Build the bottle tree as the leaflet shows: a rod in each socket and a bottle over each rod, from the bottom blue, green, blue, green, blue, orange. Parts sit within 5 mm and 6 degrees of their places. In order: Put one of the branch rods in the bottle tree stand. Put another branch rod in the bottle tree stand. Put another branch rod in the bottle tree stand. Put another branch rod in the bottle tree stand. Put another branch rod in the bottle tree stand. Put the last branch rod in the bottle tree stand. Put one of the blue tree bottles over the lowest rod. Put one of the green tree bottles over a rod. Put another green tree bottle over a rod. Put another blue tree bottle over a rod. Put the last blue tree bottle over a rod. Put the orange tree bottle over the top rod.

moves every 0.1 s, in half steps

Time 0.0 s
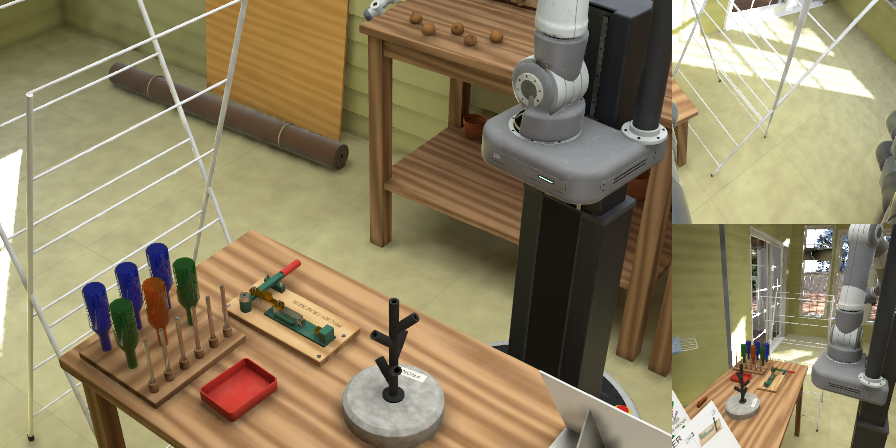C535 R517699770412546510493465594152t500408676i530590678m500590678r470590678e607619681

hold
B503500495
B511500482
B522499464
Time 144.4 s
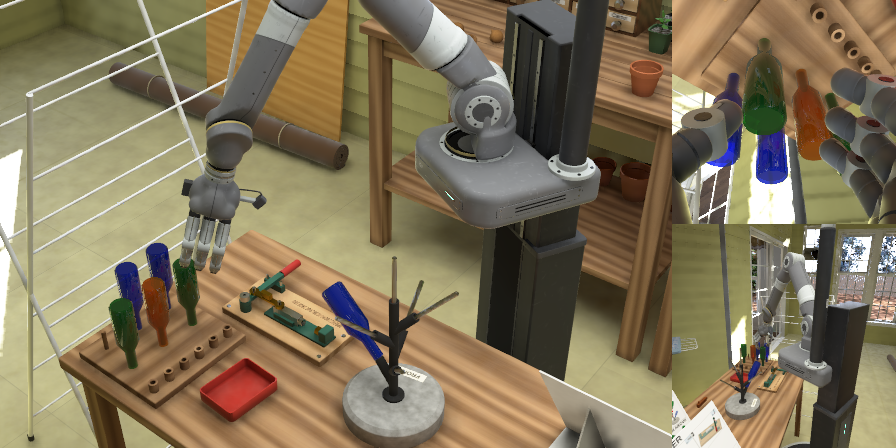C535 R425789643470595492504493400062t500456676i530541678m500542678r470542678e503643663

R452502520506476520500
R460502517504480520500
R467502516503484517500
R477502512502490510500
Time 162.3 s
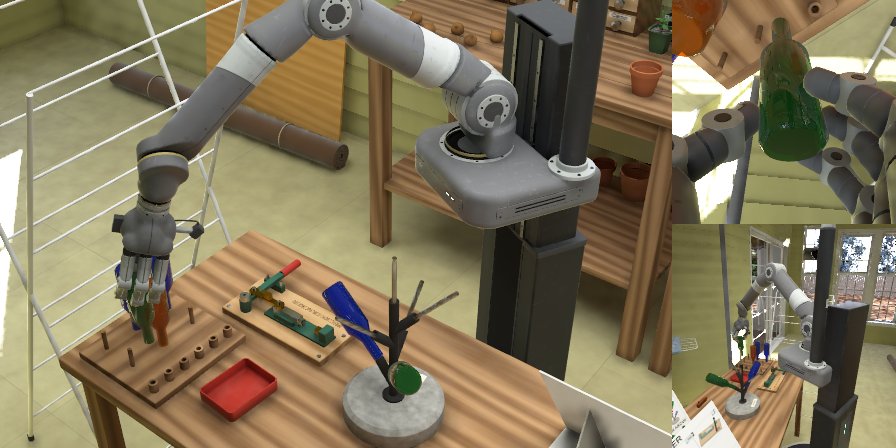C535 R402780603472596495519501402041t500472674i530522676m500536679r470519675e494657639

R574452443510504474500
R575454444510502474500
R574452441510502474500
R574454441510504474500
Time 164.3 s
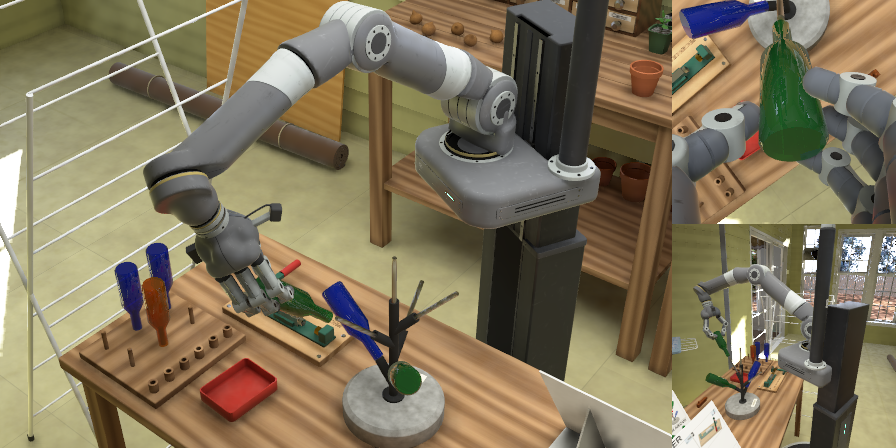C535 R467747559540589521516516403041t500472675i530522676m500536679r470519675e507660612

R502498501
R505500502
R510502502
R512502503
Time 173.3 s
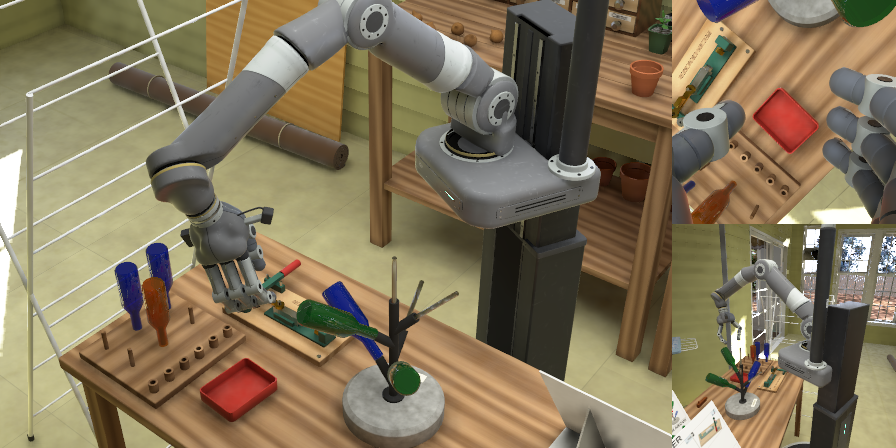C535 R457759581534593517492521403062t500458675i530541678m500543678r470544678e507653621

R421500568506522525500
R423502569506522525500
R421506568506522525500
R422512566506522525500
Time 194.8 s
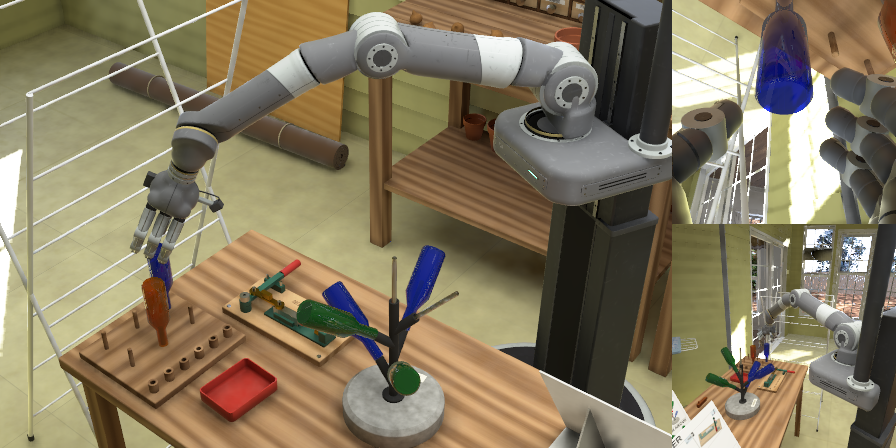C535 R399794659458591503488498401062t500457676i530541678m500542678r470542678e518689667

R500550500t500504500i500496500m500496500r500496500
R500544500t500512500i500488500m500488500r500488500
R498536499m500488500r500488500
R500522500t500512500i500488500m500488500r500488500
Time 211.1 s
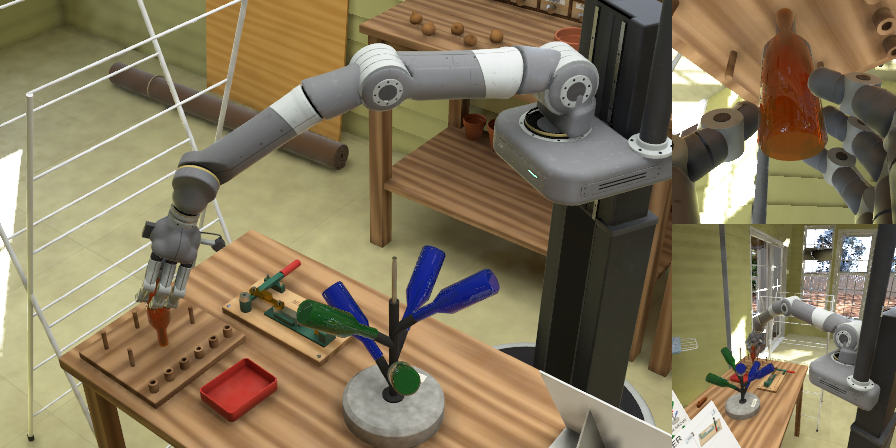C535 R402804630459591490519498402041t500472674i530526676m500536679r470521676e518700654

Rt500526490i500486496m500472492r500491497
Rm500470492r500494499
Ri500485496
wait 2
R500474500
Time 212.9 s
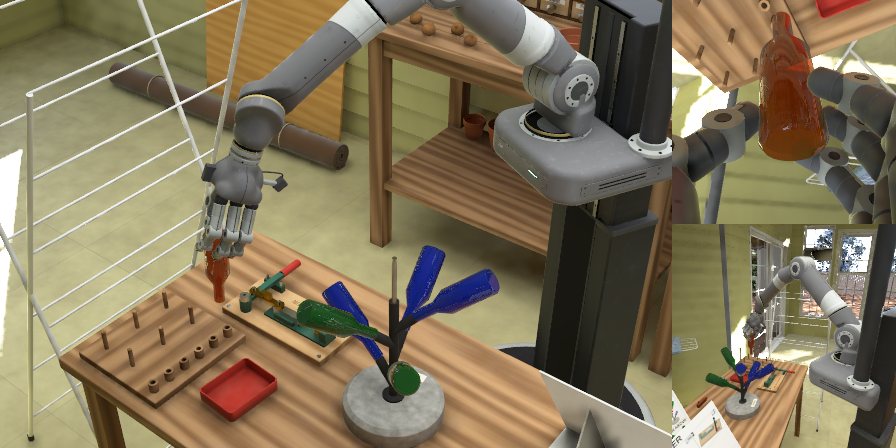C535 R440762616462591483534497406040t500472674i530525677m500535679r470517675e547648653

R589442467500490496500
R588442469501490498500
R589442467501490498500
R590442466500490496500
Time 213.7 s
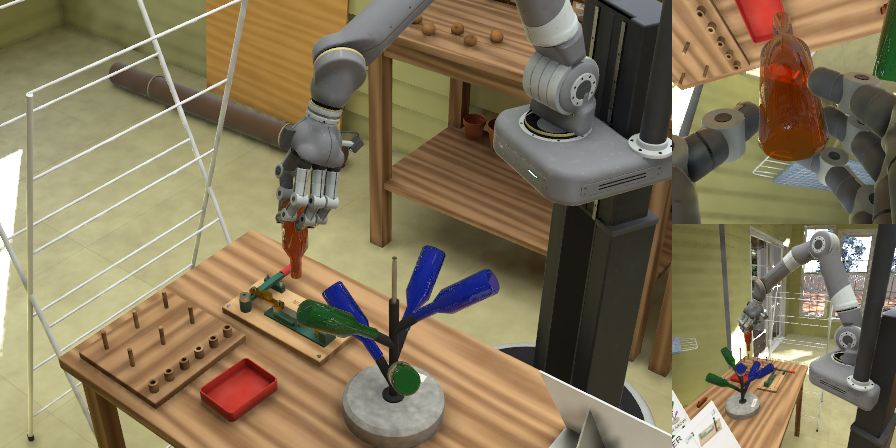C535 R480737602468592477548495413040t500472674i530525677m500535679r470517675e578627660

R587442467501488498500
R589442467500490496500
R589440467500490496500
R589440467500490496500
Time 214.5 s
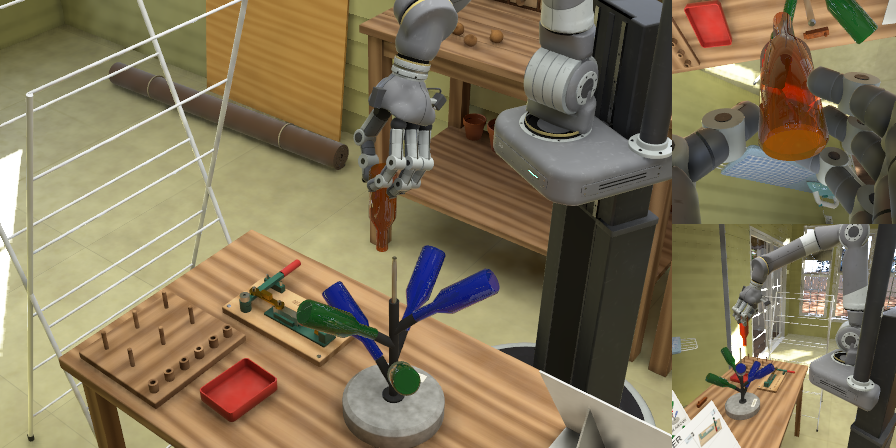C535 R518711587474592472561494421040t500472675i530525677m500535679r470517675e603620674

R577452471499490497500
R554486478
R527518488501496498500
R509522495
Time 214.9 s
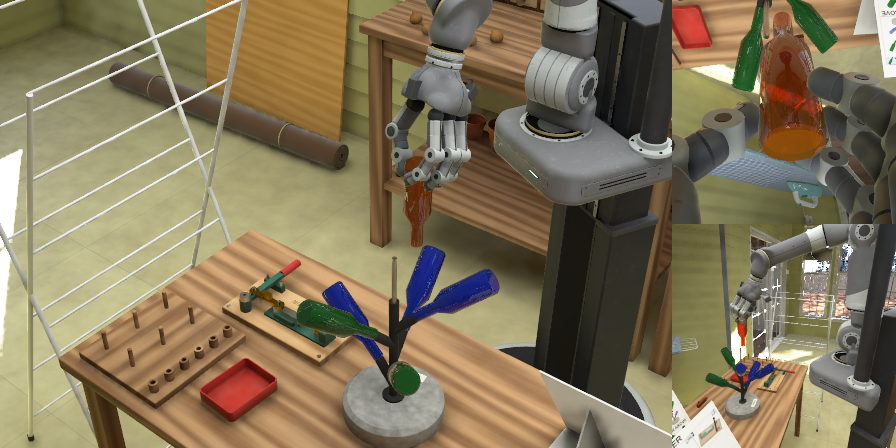C535 R531708583476593471565494425040t500472675i530525677m500535679r470517675e608619677

hold
Rt500524491m500470490
hold
hold
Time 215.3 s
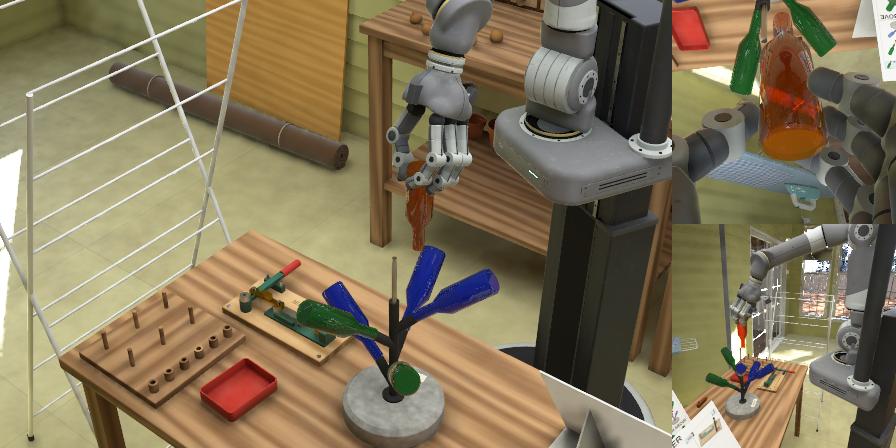C535 R531709583476593471566493425040t500472675i530525677m500535679r470517675e608619677

hold
R500500500
hold
hold
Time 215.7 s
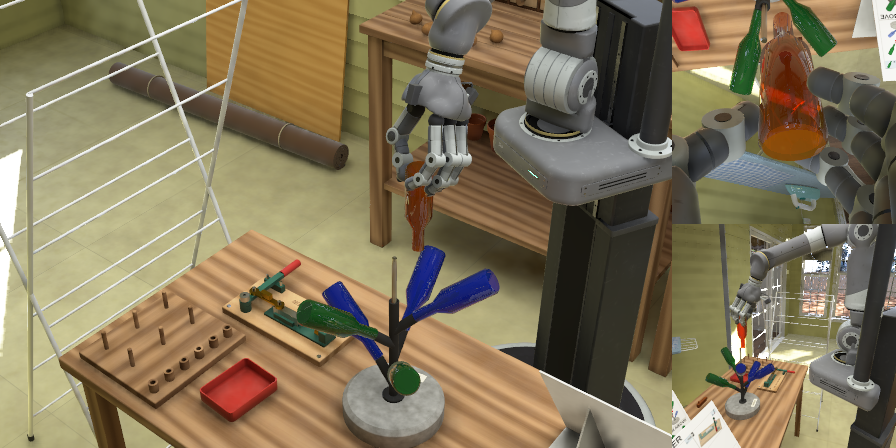C535 R531709583476593471565493425040t500472675i530525677m500535679r470517675e607619677

hold
hold
R481502498
R462506496497500501500
R453506497497500503500
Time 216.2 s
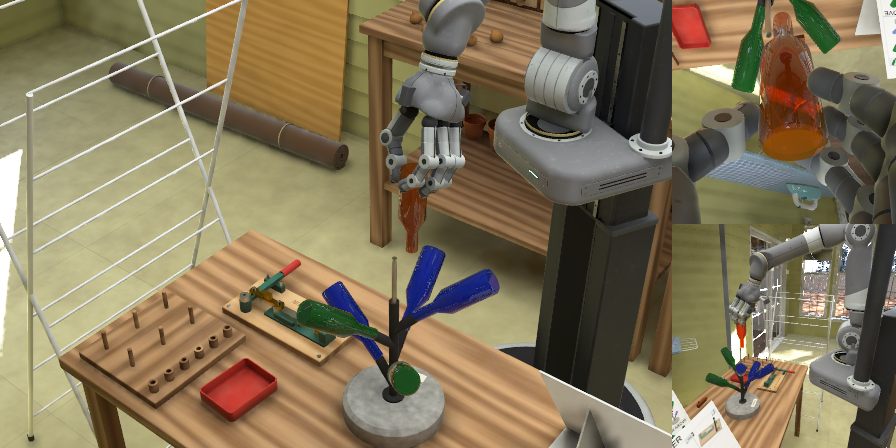C535 R527710582476592470565493425040t500472675i530525677m500535679r470517675e605620675

R460504497497500503500
R478502499
R493498501499500502500
R499498502
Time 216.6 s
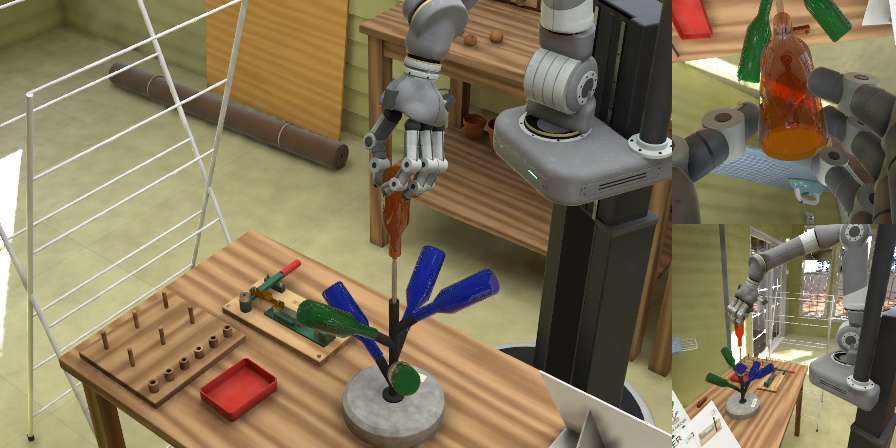C535 R521711582475592469566493425040t500472675i530525677m500535679r470517675e603620673

hold
hold
hold
R500500500
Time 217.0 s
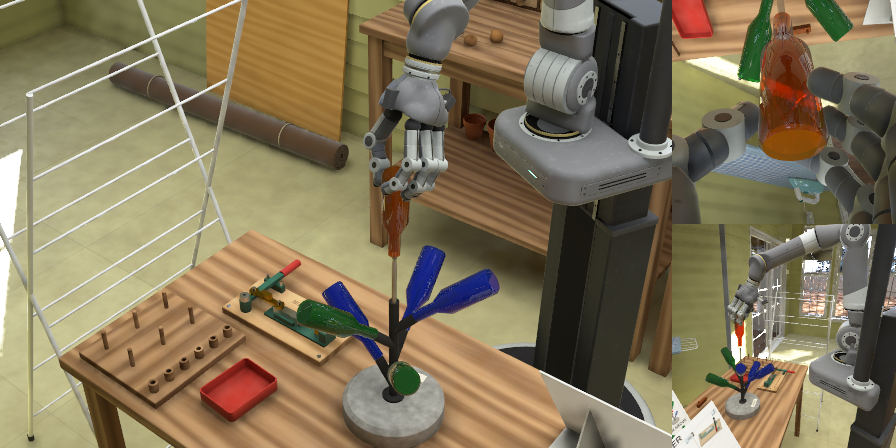C535 R521711582475592469566493425040t500472675i530525677m500535679r470517675e603620673

R500504500t500524492i500485494
R500508500
R500510500
R500510500
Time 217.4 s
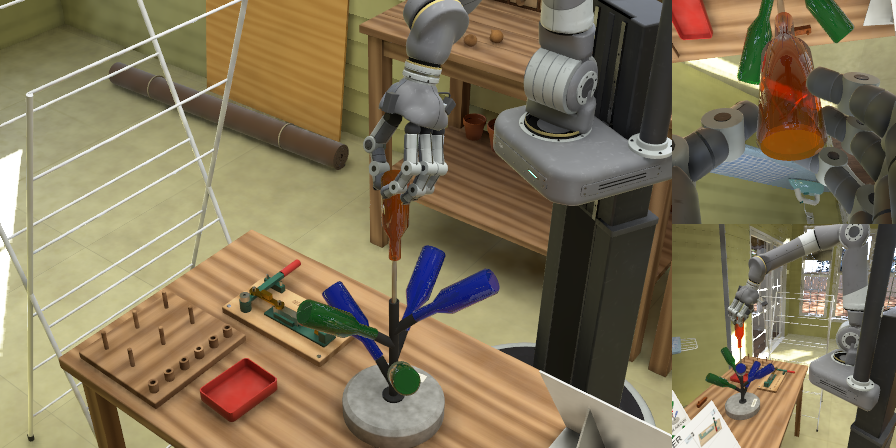C535 R521713582475592469566493425040t500471675i530524677m500535679r470517675e603620673

R500510500
R500510500
R500510500
R500506500
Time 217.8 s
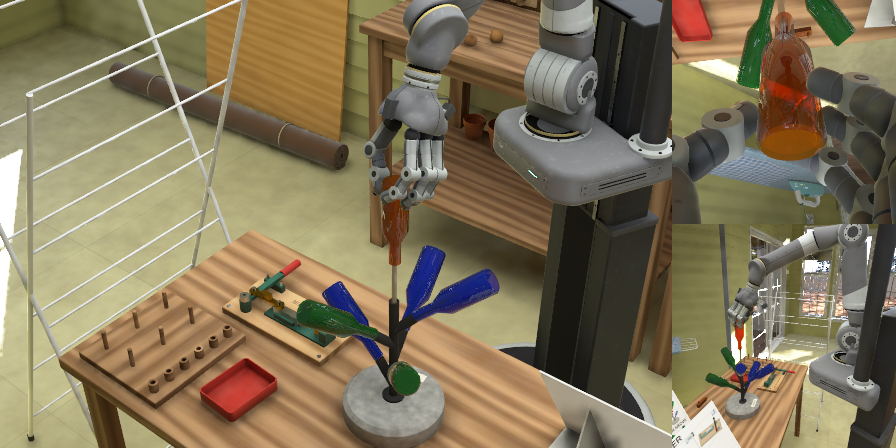C535 R521715582475592469566493425040t500471675i530524677m500535679r470516675e602620672

R500502500
hold
hold
R501522503
R501544503
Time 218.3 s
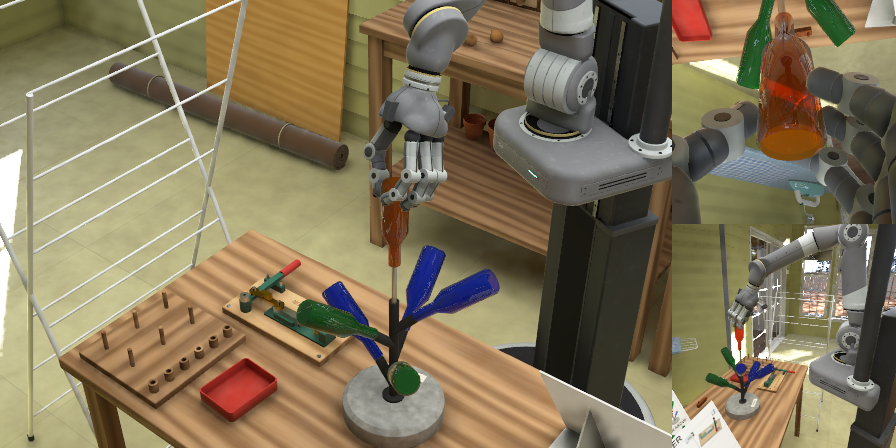C535 R521717582475592469566493425040t500471675i530524677m500535678r470516675e601620671

R500554500
R498554499
R500552500
R502548501
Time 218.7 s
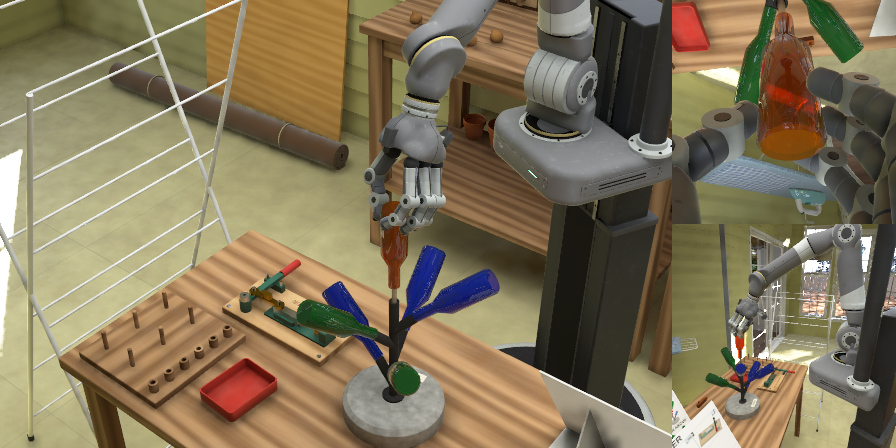C535 R521729582475592469566493425040t500471675i530524677m500534679r470516675e598621668

R501544503
R499538502
R502524501
hold
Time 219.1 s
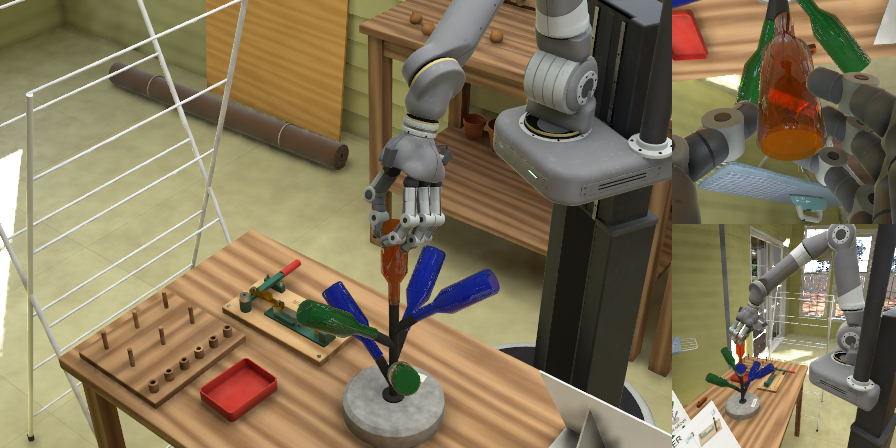C535 R521738582475592469566493425040t500471675i530524677m500534679r470516675e595622665

hold
hold
R498498499t500519494i500489496m500478493r500499499
Rt500506499i500496499m500492499
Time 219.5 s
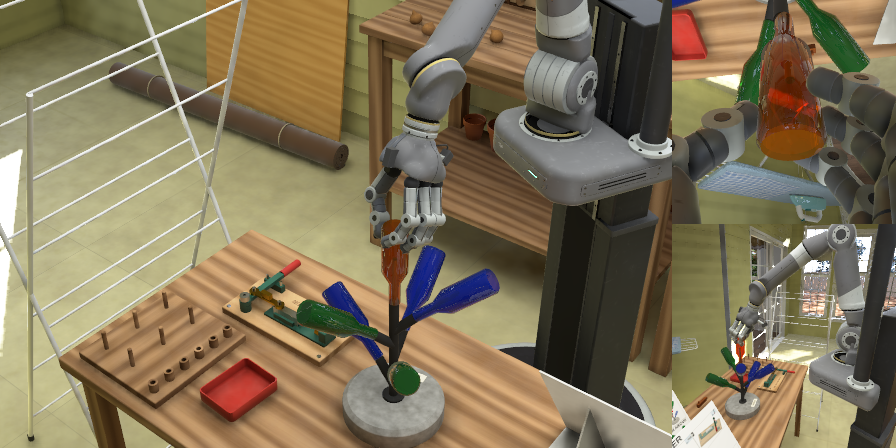C535 R521738582475592469566493425040t500471675i530524677m500535679r470516675e595622665

Rt500499500i500501500m500501500r500501500
Rt500498500i500502500m500502500r500502500
Rt500497500i500504500m500503500r500504500
Rt500496500i500505500m500503500r500505500
Rt500487500i500516501m500511499r500520502
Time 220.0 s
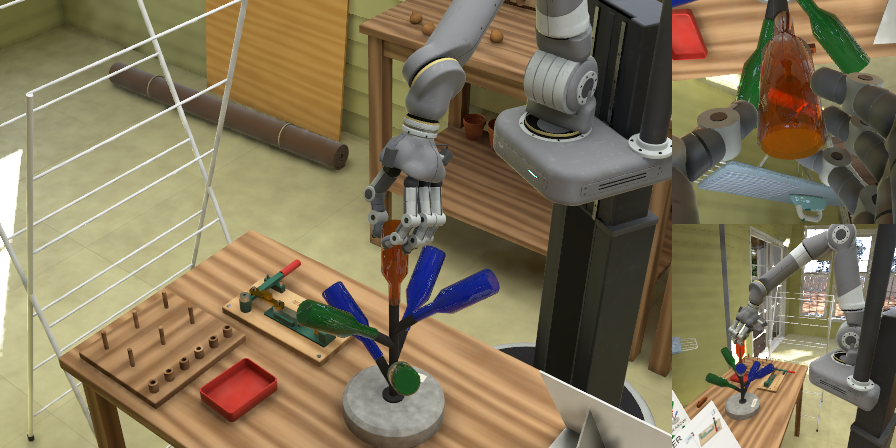C535 R521737582475592469566493425047t500468676i530528677m500538679r470520675e595622665

Rt500485500i500518501m500513499r500525502
R500496500t500497500i500504501m500499499r500511502
R502478501t500494500i500506500m500502500r500510501
R501458503t500490500i500509500m500506500r500511501
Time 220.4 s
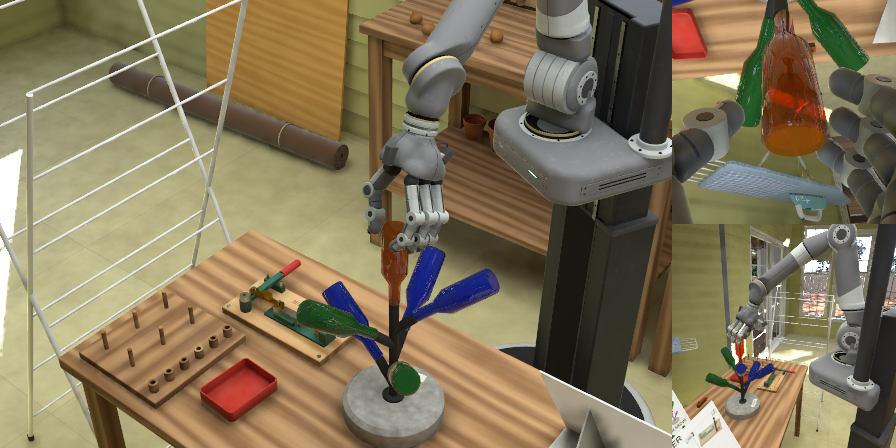C535 R521735582475592469566493425063t500458676i530539678m500544678r470539678e596621666

R503436503i500511500m500507500
R506426507m500504500
R519426522
R535430540
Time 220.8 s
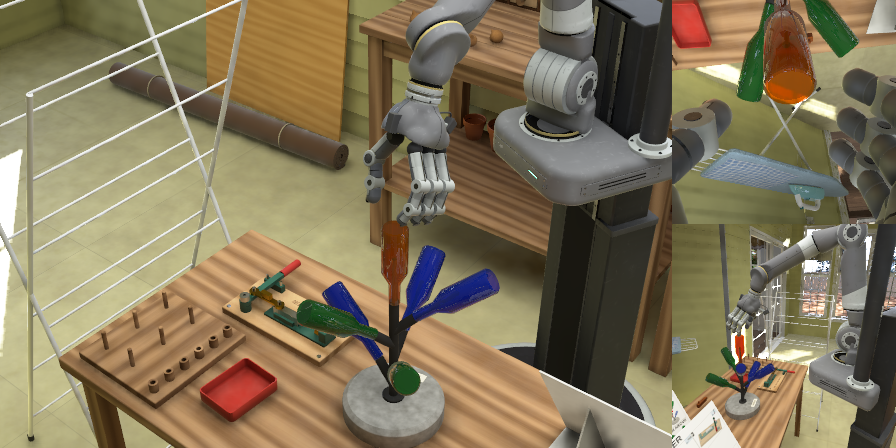C535 R523720584474592469566493425080t500448676i530550678m500551678r470550678e603620673

R545436551
R548442554
R540456544
R527470532
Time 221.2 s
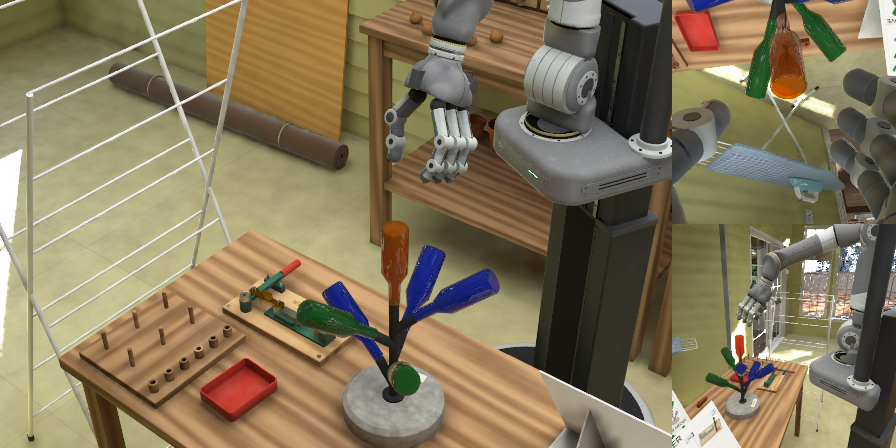C535 R533707595474591468566493425080t500448676i530550678m500551678r470550678e616620686

R514486517
hold
hold
hold
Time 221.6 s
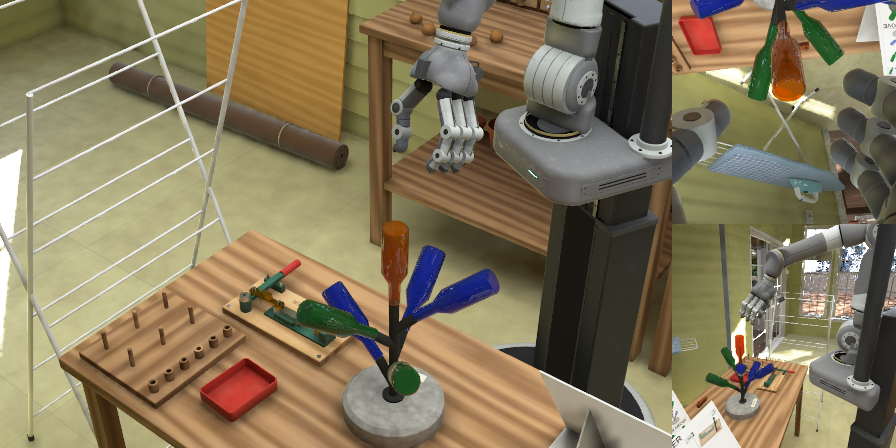C535 R534706597474592469566493425080t500448676i530550678m500551678r470550678e619620688

hold
hold
hold
hold
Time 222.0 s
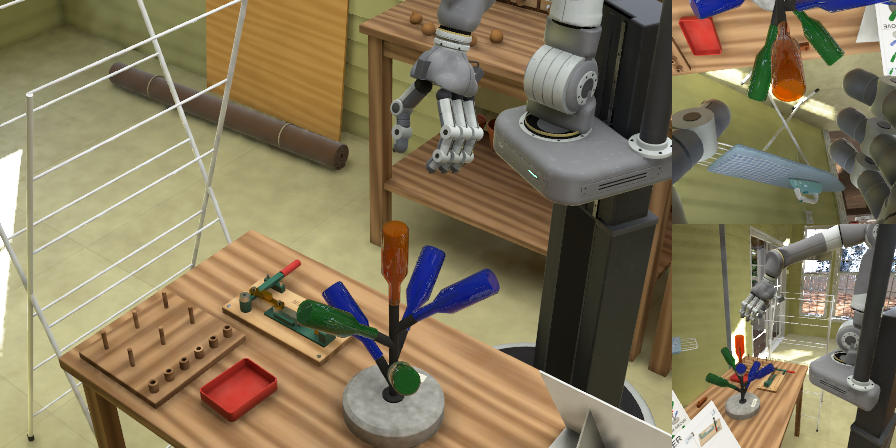C535 R534706597475592469566493425080t500448676i530550678m500551678r470550678e618620688

hold
hold
hold
hold
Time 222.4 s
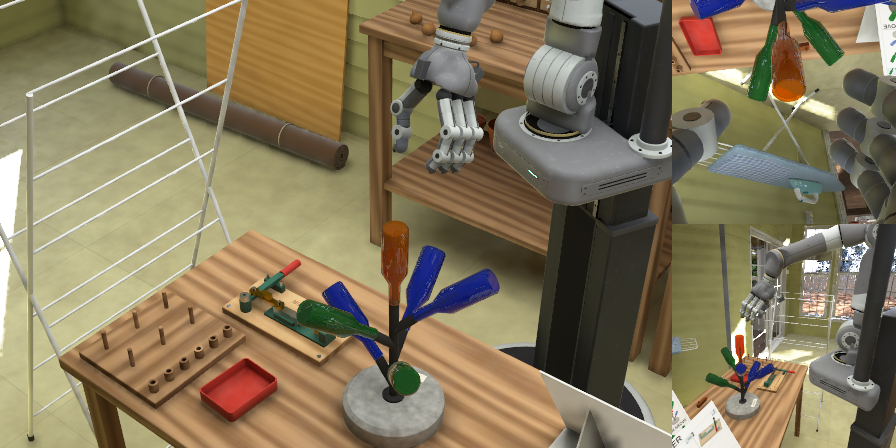C535 R535706597475592469566493425080t500448676i530550678m500551678r470550678e618620688

done
